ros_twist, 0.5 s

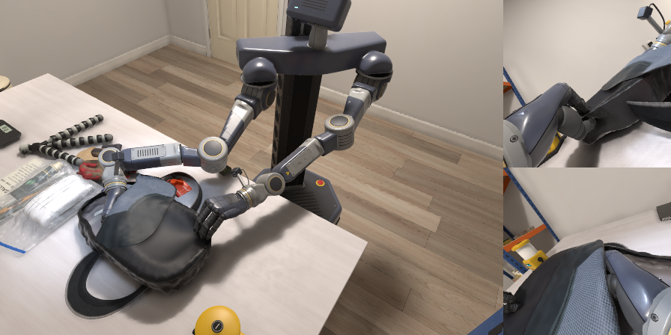R 522 -626 809, 60 67 -44, 76 -65 6, 87, tips 15 -4 124, 23 97 126, 6 98 125, -10 40 66, -21 39 59. L 558 -456 832, 37 -70 -62, -29 54 -79, 0, tips 16 -30 123, 21 -45 124, 5 -45 125, -12 -48 120, -27 -49 109. Camera 1083 -408 1547, -71 13 -69, 16 99 1

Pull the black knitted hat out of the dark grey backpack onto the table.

right_twist: {linear: {x: 0.019, y: 0.021, z: -0.026}, angular: {x: -0.12, y: -0.06, z: 0.05}}
right_gripper: {position: 0.086}
right_thumb: {thumb_x: 0.000, thumb_y: 0.000, thumb_z: 0.000}
right_index: {index_x: 0.000, index_y: 0.000, index_z: 0.000}
right_middle: {middle_x: 0.000, middle_y: 0.000, middle_z: 0.000}
right_ring: {ring_x: 0.000, ring_y: 0.000, ring_z: 0.000}
right_little: {little_x: 0.000, little_y: 0.000, little_z: 0.000}
left_twist: {linear: {x: 0.000, y: 0.001, z: 0.000}, angular: {x: 0.00, y: 0.00, z: 0.00}}
left_gripper: {position: 0.000}
left_thumb: {thumb_x: 0.000, thumb_y: 0.000, thumb_z: 0.000}
left_index: {index_x: 0.000, index_y: 0.000, index_z: 0.000}
left_middle: {middle_x: 0.000, middle_y: 0.000, middle_z: 0.000}
left_ring: {ring_x: 0.000, ring_y: 0.000, ring_z: 0.000}
left_little: {little_x: 0.000, little_y: 0.000, little_z: 0.000}
